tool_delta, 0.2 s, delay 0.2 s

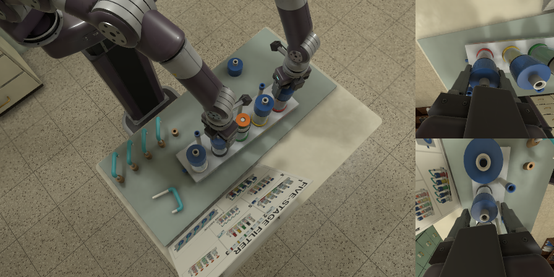R 2 831 295, 0 100 0, -74 0 68, 72. L 217 852 458, 0 100 0, -93 0 -37, 59. Base. Camera 1854, -4 95 32, 100 4 0

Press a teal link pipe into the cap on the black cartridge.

R518503452500500478500 L500500500500500592490 B500500500
